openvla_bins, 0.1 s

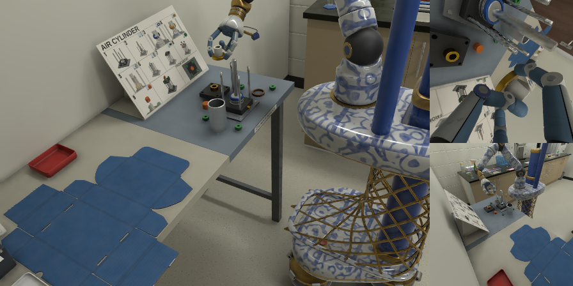R 22 -308 1346, -36 93 -11, -42 -26 -87, 46, tips 0 28 103, 29 14 147, -30 13 147. Base. Camera 1580, -10 -78 -61

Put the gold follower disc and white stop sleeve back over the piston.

136 127 113 128 128 128 57 128 128 128 128 128 128 128 128 128 128 128 128
